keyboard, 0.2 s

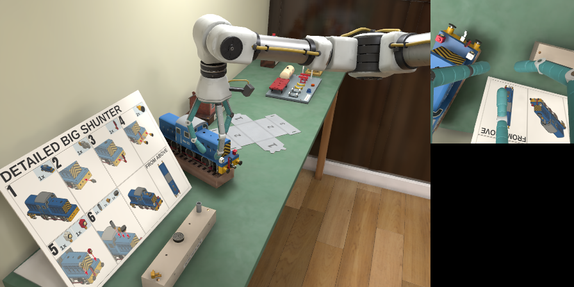R -2 512 826, 0 100 0, -65 0 -76, 38, tips 0 -26 200, 22 12 199, -22 12 200. Base. Camera 676, 0 51 86, 100 -1 0

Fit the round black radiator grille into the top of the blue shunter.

> a19 f10 s44 q1
